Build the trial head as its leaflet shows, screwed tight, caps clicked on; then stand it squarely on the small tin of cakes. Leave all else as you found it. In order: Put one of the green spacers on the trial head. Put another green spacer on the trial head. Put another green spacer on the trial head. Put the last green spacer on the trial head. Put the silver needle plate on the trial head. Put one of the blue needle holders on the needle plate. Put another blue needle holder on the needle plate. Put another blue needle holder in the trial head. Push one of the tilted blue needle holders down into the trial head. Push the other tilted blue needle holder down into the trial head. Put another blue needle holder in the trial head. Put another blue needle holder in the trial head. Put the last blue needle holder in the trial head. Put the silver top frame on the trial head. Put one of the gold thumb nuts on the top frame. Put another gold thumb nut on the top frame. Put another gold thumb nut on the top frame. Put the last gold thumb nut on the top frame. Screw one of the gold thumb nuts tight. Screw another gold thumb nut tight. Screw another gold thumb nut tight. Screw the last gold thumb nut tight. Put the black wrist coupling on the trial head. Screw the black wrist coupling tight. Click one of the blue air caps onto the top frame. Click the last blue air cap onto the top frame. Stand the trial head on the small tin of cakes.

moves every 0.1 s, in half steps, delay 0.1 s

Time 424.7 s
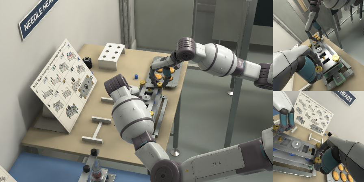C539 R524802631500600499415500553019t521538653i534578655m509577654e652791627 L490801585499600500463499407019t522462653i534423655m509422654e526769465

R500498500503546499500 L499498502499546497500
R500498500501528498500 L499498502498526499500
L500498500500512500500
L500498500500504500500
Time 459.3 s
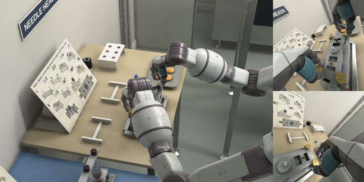C539 R523796631500600500458500591039t522528653i534588654m509587654e637793620 L490802585500600500551500414017t523461653i534423654m508423654e536783459

R499498502e513444561
R497500501e512442558
R497500501497498501500e510442554
R498500499e510442551
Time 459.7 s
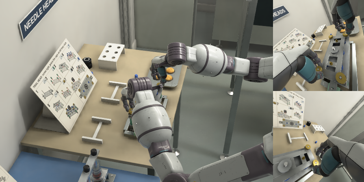C539 R523796631500600501459499591039t522528653i534588654m509587654e639782631 L490802585500600500551500414018t523461653i534423654m508423654e536783459

Re507438548
R497498501e505436544
Re503436540
R498502499e501438539
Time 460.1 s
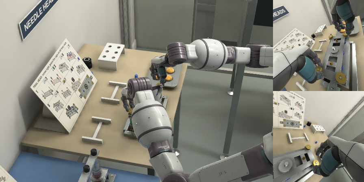C539 R523796631500600501458500591039t522528653i534588654m509587654e641769642 L490802585500600500551500414018t523461653i534423654m508423654e536783459

Re500450529
hold
hold
hold
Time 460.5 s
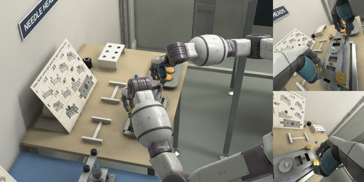C539 R523796631500600500459500591039t522528653i534588654m509587654e641759648 L490802585500600500551500414018t522461653i534423654m508423654e536783459

hold
R497482501500498500500
R496466502500494500500
R488472504502482501500
R482494505501472498500
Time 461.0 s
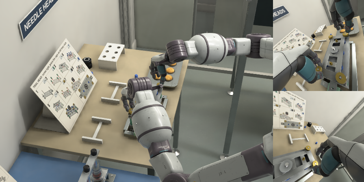C539 R523792631500600500457500590039t522528653i534588654m509587654e641758648 L490802585500600500551500414018t522461653i534424654m508423654e536783459

R478502508500466500500
R477502509500464500500e517482514
R476504508500462500500
R476502508499462502500
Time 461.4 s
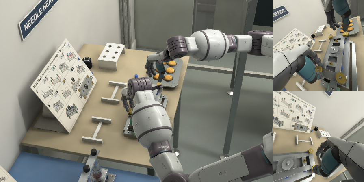C539 R519792632501600501437500577039t522528653i534588654m509587654e643755650 L490802585500600500551500414018t522461653i534424654m508423654e536783459

R476504508499464502500
R477504509499464502500
R476504508499462502500
R476502508501462503500
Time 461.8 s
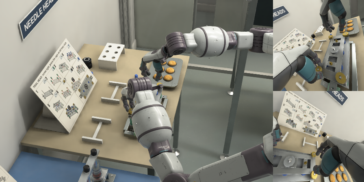C539 R514792633501600501420500560039t522528653i534588654m509587654e645752652 L490802585500600500551500414018t521461653i534424654m508423654e536783459

R476502508499462502500
R476504508499464502500
R476504508500464500500
R476504508500464500500e491486503
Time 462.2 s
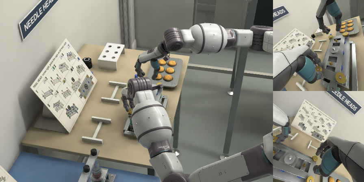C539 R508793635500600501405500532039t522528653i534588654m509587654e645751652 L490802585500600500551500414018t521461653i534424654m508422654e536783459

R476502508499464502500
R478502508499468502500
R482504505499474502500
R488504504500482500500
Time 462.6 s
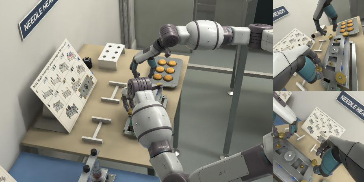C539 R504793636500600501400500506039t522528653i534588654m509587654e642748653 L490802585500600500551500414018t521461653i534424654m508422654e536783459

R493502503500490500500
hold
hold
hold
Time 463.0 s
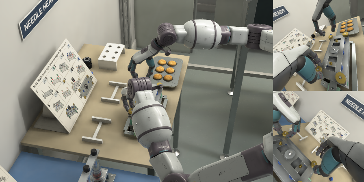C539 R502793637500600501400500497039t522528653i534588654m509587654e640748652 L490802585500600500550500414018t521461653i534424654m508422654e536783459

Lt492476491
hold
hold
R502520501
R502540501t500502500m500499500
